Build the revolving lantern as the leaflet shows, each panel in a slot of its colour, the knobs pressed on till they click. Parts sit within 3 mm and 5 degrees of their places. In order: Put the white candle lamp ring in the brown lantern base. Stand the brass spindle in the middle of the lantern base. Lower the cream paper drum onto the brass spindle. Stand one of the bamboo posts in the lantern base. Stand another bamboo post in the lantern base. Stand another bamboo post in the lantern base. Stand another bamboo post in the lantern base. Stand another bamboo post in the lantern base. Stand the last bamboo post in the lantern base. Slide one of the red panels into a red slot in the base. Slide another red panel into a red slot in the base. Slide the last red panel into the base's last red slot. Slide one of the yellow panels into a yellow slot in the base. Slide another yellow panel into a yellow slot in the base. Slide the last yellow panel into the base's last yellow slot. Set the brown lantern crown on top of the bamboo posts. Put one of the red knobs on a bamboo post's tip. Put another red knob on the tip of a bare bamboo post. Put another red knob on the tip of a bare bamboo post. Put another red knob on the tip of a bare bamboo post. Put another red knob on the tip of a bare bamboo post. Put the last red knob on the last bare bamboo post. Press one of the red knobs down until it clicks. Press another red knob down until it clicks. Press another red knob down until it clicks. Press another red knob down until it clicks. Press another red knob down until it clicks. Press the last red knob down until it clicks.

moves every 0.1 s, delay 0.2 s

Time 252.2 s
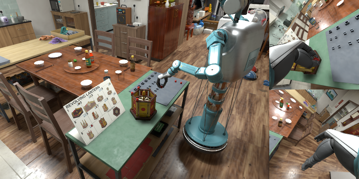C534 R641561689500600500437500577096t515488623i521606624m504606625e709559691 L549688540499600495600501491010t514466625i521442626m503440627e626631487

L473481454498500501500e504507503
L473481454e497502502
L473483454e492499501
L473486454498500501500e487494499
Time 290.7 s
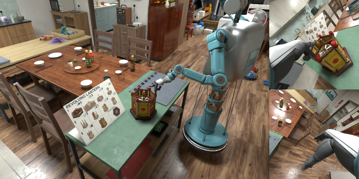C534 R642562689500600500437500577096t515488623i521606624m504606625e709559691 L540683513480598492591522536000t551413590i515438628m506457574e641654504

Lt478543489i499519494
Lt480542490i502519493
Lt480542490i502523491
Lt480542490i500522491
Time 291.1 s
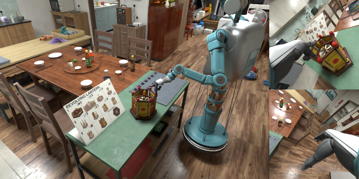C534 R642561689500600500437500577096t515488623i521606624m504606625e709559691 L540683513480598492591522536000t551413590i516444626m506457574e641654504

Lt478544488i496521491
Lt476543489i491520490
Lt475541490i489512494
Lt476540490i492509495
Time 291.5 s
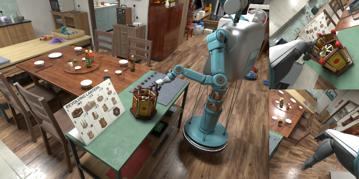C534 R641561689500600500437500577096t515488623i521606624m504606625e709559691 L540684513481598493591521536000t555414590i522460621m506457574e641654504

L503512499500500497500t474542489i493509495
Lt476540490i494508495
Lt476540490i493506496
L502512499t475541489i494505496
